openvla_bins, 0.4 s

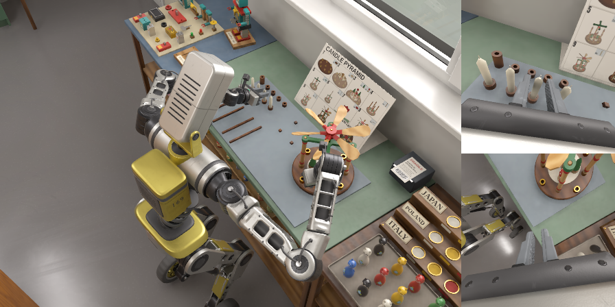R 275 98 1466, -4 32 95, 98 -18 10, 13. L 150 -280 2047, 72 -20 67, 63 59 -50, 28. Base. Camera 1508, -4 -62 -78

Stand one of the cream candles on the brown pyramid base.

128 128 128 128 128 128 31 128 128 128 128 127 127 20 128 128 128
